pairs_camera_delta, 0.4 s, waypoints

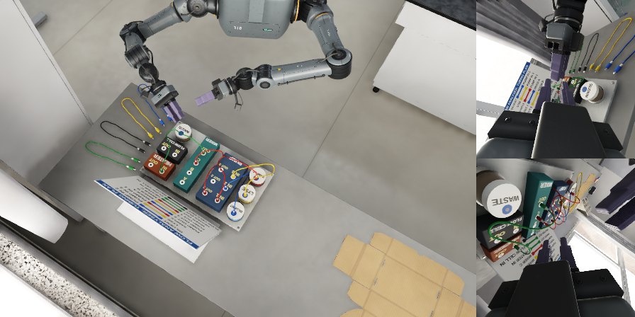R -238 -164 1506, 55 84 6, 74 -45 -50, 20. L -154 -225 1501, -89 45 -5, -6 0 100, 20. Base. Camera 2249, 4 -42 -91

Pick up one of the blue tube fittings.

R: position x=-63 y=-51 z=+88 rotation rx=-7.8 ry=-24.9 rz=+0.7 | L: position x=-48 y=-67 z=+47 rotation rx=-15.9 ry=-2.2 rz=-2.2
